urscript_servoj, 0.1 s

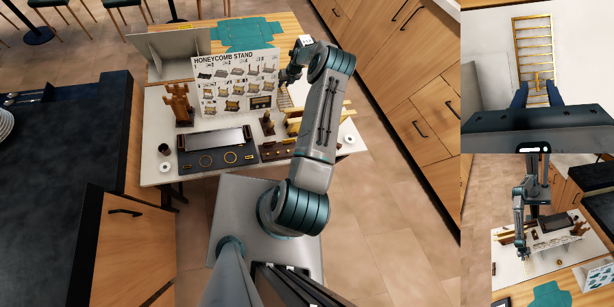R joints 10 70 12 59 -7 38 -19, 780 -39 858, 24 8 -97, 29 -96 0, 34. Torso joints 610. Base. Head 8 66. Camera -17 158 1598, 40 6 -91, 14 -99 0
servoj([0.1803, 1.2157, 0.2024, 1.0283, -0.1270, 0.6705, -0.3367])
rq_move(177)
set_torso([0.610])
set_base([0.000, 0.000, 0.0000])
set_head([0.1394, 1.1505])

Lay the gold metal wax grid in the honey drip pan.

servoj([0.1747, 1.2591, 0.1997, 0.9953, -0.1286, 0.6544, -0.3382])
set_base([0.000, 0.000, 0.0006])
set_head([0.1367, 1.1480])
